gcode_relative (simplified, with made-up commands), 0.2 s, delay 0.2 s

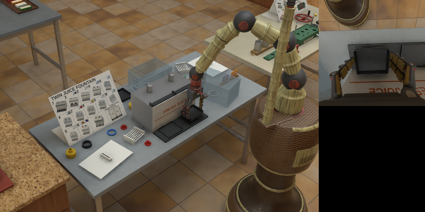R 376 398 65, 0 0 -100, -28 96 0, 109. Base. Camera -1303 1460 1616, 71 -35 -61, -44 -90 1

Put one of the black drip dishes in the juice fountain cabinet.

G91 G1 X1.5 Y0.2 Z-4.1 A0.5 B0.6 C-0.2 S99.4
